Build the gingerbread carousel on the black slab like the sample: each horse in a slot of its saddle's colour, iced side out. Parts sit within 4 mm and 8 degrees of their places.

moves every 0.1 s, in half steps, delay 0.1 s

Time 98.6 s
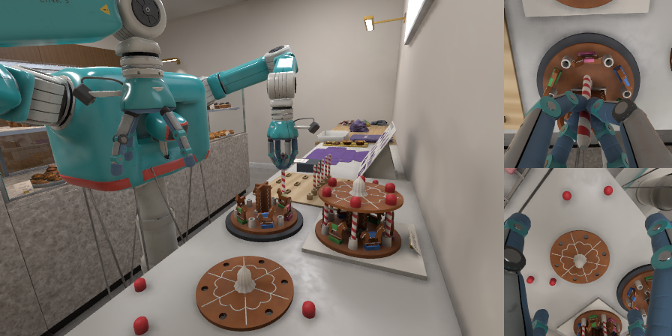C515 R458520355500600500545500590127t500427623i572500623m500572623r428500623e407480304 L518543420501600499530499404004t500506623i510500623m500489623r493500623e525467491

L407496456i481499488r518499488
L411502463500498500500t500488492i481499488m501521486r518499488
L436514476i481499488m501521486r518499488
L463524489i481498488m501521487r518498488
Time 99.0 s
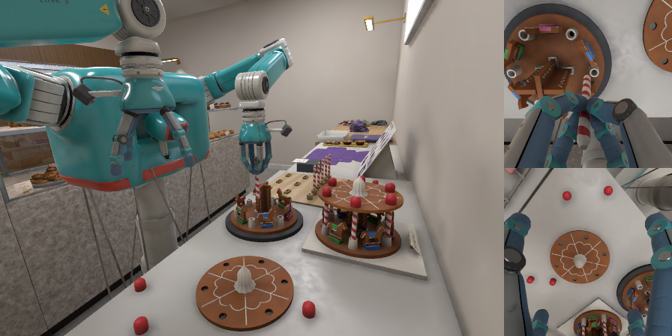C515 R458520355500600500545500589127t500427623i572500623m500572623r428500623e407480304 L499543411501600500531499405004t500507623i510500623m500489623r493500623e521465477

L485518497i481498488m501520487r518498488
Li481498488m501520487r518498488
Li481498488m501520487r518498488
Li481498488m501521487r518498488
L498500502i481498488m501521487r518498488
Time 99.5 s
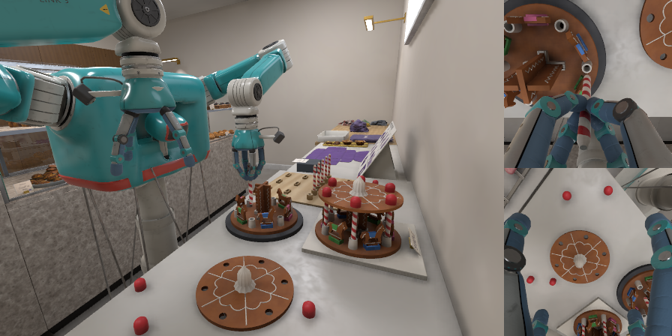C515 R458520355500600500545500589127t500427623i572500623m500572623r428500623e407480304 L496547410501600500531499405004t500507623i510500623m500489623r493500623e520466473

L500514500502500502500i481498488m501521487r518498488
L500528500505500503500i481498488m501521487r518498488
L500538500t500488493i481498488m501521487r518498488
L500540500i481498488m501521487r518498488
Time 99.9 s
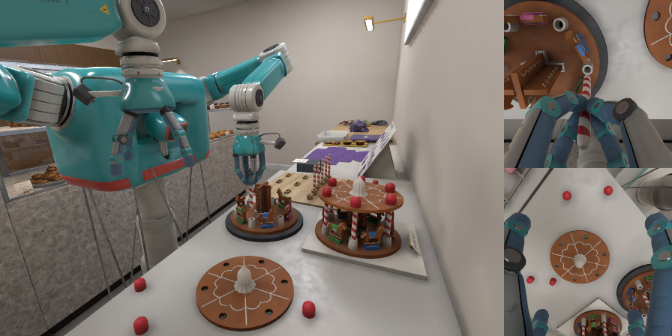C515 R458520355500600500545500589127t500427623i572500623m500572623r428500623e407480304 L496551410500600502531502405004t500507623i510500623m500489623r493500623e520469472

L498532500i481498488m501521487r518498488
L498520500i481498488m501521487r518498488
L498512500i481498488m501521487r518498488
L498510502i481498488m501521487r518498488
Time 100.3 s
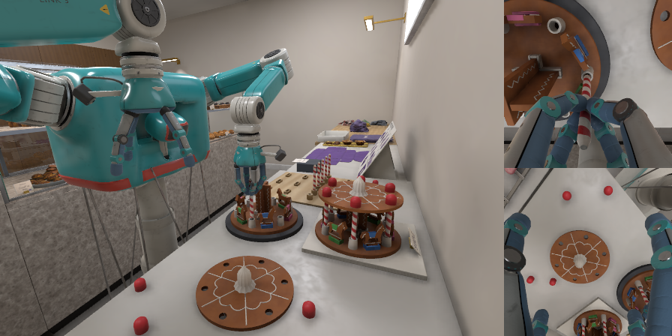C515 R458520355500600500545500589127t500427623i572500623m500572623r428500623e407480304 L496558409500600502531502405004t500507623i510500623m500489623r493500623e521473470

L498508502i481498488m501521487r518498488
L498508500i481498488m501521487r518498488
L498504500i481498488m502521487r518498488
Li481498488m502521486r518498488
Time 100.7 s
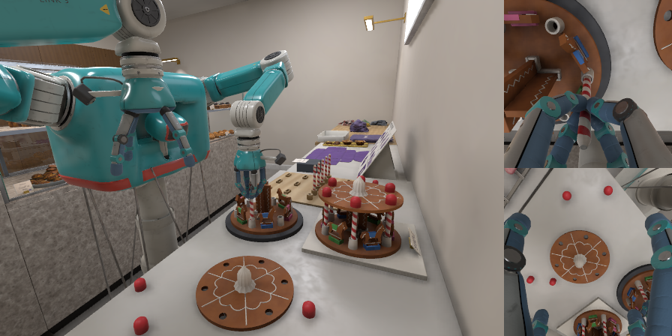C515 R458520355500600500545500589127t500427623i572500623m500572623r428500623e407480304 L496560410500600502531502405004t500507623i510500623m500489623r493500623e521475470

Li481498488m502521486r518498488
Li481498488m502521486r518498488
L498498500i481498488m502521487r518498488
L498504500i481498488m502521487r518498488
L498510500i481498487m502521486r518497488
L498512500i481497487m502521486r518497488
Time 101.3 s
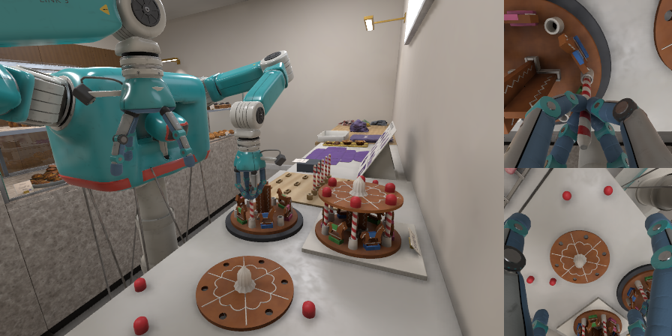C515 R458520355500600500545500589127t500427623i572500623m500572623r428500623e407480304 L496561410500600502531502405004t500507623i510500623m500489623r493500623e521475470

L500510500i481497488m502521486r518497488
L500506502i481497488m502521486r518497488
L498500502i481497488m502521486r518497488
Lt501488493i481497488m502521486r518497488
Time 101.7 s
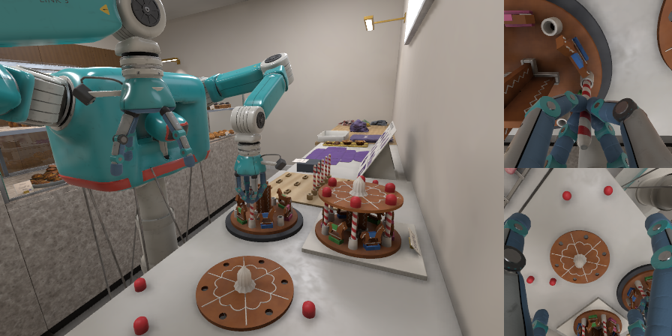C515 R458520355500600500545500589127t500427623i572500623m500572623r428500623e407480304 L496563410500600502531502405004t500507623i510500622m500489623r493500623e521477469

Lt501488493i481497488m502521486r518497488
Lt500491495i485498491m501516490r514498491
L498500500t500497498i495499497m501506497r505499497
L498502500t500501500i501500500m500499500r499500500
Lt500502500i502500500m500498500r498500500
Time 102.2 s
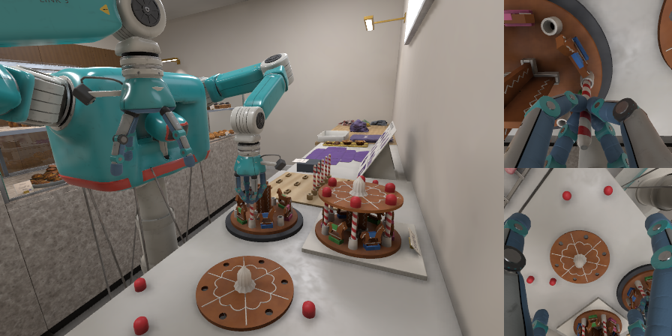C515 R458520355500600500545500589127t500427623i572500623m500572623r428500623e407480304 L496563410500600502531502405005t500507623i510500623m500488623r492500623e521477469

Lt500503500i503500500m500497500r497500500
Lt500504500i504500500m500496500r496500500
Lt500510500i509500500m500491500r490500500
Lt500509500i507500500m500494500
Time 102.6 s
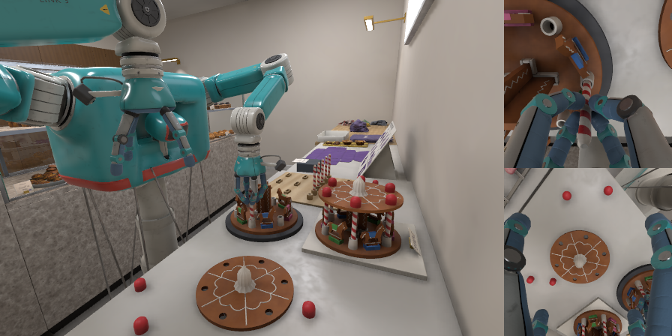C515 R458520355500600500545500589127t500427623i572500623m500572623r428500623e407480304 L496564410500600502531502405013t500511623i514500623m500485623r488500623e521477469

L500496500m500497500
L500480500
L498462500
L498440502
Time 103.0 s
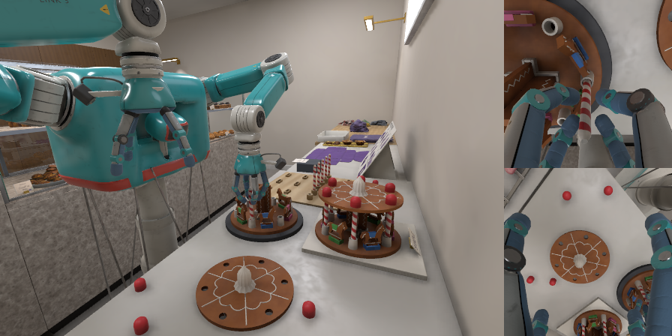C515 R458520355500600500545500589127t500427623i572500623m500572623r428500623e407480304 L496560410500600502531502405025t500519623i520500623m500481623r480500623e521475470

L504428507
L529438533e510460547
L555458560e520468576
L569476580500502500500e523482593
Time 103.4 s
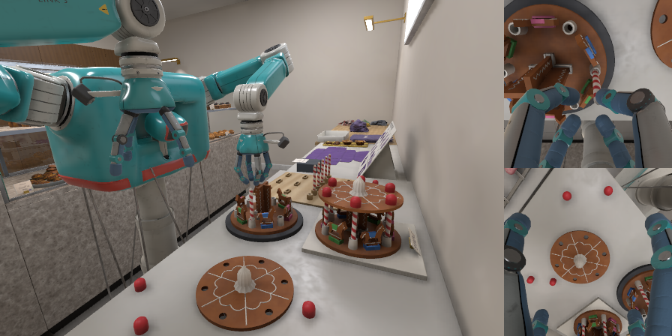C515 R458520354500600500545500589127t500427623i572500623m500572623r428500623e407480304 L500549414500600501531501405025t500519623i520500623m500481623r480500623e521469475

L574488583500504500500e522496598
L574494583500504500500e516498597
L574494581500504500500e509498594
L572494583500504500500e502500591
